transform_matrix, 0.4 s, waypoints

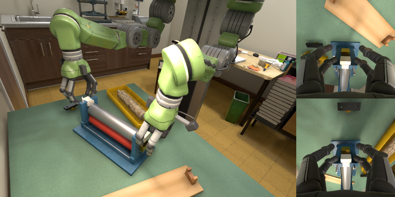R 663 -161 983, 0 11 -99, -100 -1 0, 54, tips 18 -35 147, 18 35 147, -18 29 146, -18 -29 146. L 661 167 982, 1 -14 -99, 100 2 0, 66, tips 18 41 146, 18 -41 146, -18 -31 145, -18 30 146. Base. Camera 955 312 1336, -72 -43 -54, -57 81 11
right matrix: 0.010 -1.000 -0.004 0.663 -0.993 -0.011 0.114 -0.161 -0.114 0.003 -0.993 0.983; gripper: 0.054; thumb: 0.018 -0.035 0.147; index: 0.018 0.035 0.147; middle: -0.018 0.029 0.146; ring: -0.018 -0.029 0.146
left matrix: -0.019 1.000 0.006 0.661 0.990 0.020 -0.139 0.167 -0.139 0.003 -0.990 0.982; gripper: 0.066; thumb: 0.018 0.041 0.146; index: 0.018 -0.041 0.146; middle: -0.018 -0.031 0.145; ring: -0.018 0.030 0.146
base: 0.000 0.000 0.000

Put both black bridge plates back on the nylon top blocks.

right matrix: 0.009 -1.000 0.001 0.661 -0.994 -0.009 0.107 -0.191 -0.107 -0.002 -0.994 0.978; gripper: 0.084; thumb: 0.018 -0.050 0.147; index: 0.018 0.050 0.147; middle: -0.018 0.050 0.147; ring: -0.018 -0.050 0.147
left matrix: -0.018 1.000 0.009 0.651 0.993 0.019 -0.120 0.211 -0.120 0.007 -0.993 0.983; gripper: 0.084; thumb: 0.018 0.050 0.147; index: 0.018 -0.049 0.147; middle: -0.018 -0.050 0.146; ring: -0.018 0.049 0.146
